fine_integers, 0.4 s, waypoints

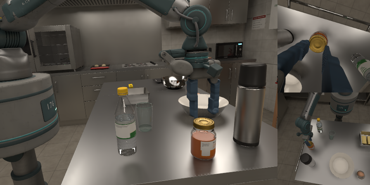R 688 -304 138, 2 -1 -100, -100 3 -2, 40. Camera 480 -783 338, 9 96 -25, 99 -11 -6
68837,-30430,13848,-21831,22531,-338,4001

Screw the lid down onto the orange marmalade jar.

69210,-31424,13522,-25836,19108,1017,4001
